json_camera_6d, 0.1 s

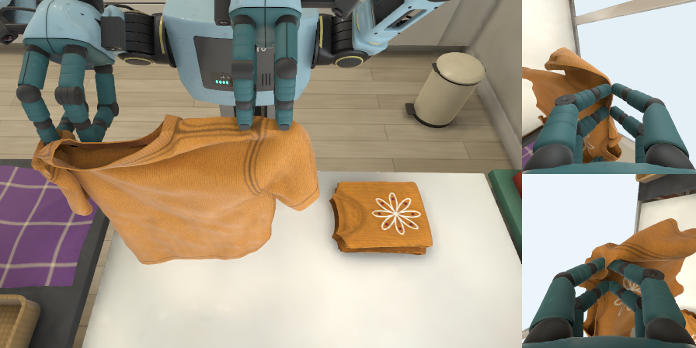R -199 -41 347, -1 100 4, 2 -4 100, 0, tips 19 -10 129, 19 6 127, -19 5 128, -19 -5 128. L 3 -55 318, -1 100 3, -2 3 -100, 0, tips 19 10 129, 19 -5 127, -19 -7 128, -19 8 129. Base. Camera 749, -1 -54 -84
{"right": {"position": [-0.199, -0.041, 0.347], "rotation": [-1.000, -0.012, 0.016, 0.017, -0.036, 0.999], "gripper": 0.000, "thumb": [0.019, -0.010, 0.129], "index": [0.019, 0.006, 0.127], "middle": [-0.019, 0.005, 0.128], "ring": [-0.019, -0.005, 0.128]}, "left": {"position": [0.003, -0.055, 0.318], "rotation": [1.000, 0.012, -0.023, -0.023, 0.032, -0.999], "gripper": 0.000, "thumb": [0.019, 0.010, 0.129], "index": [0.019, -0.005, 0.127], "middle": [-0.019, -0.007, 0.128], "ring": [-0.019, 0.008, 0.129]}, "base": [0.000, 0.000, 0.000]}

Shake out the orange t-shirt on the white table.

{"right": {"position": [-0.201, -0.042, 0.348], "rotation": [-1.000, -0.020, 0.021, 0.022, -0.041, 0.999], "gripper": 0.000, "thumb": [0.019, 0.009, 0.119], "index": [0.019, -0.018, 0.113], "middle": [-0.019, -0.019, 0.112], "ring": [-0.019, 0.019, 0.113]}, "left": {"position": [0.001, -0.054, 0.317], "rotation": [0.999, 0.019, -0.028, -0.028, 0.033, -0.999], "gripper": 0.000, "thumb": [0.019, -0.007, 0.120], "index": [0.019, 0.019, 0.112], "middle": [-0.019, 0.020, 0.111], "ring": [-0.019, -0.019, 0.111]}, "base": [0.000, 0.000, 0.000]}
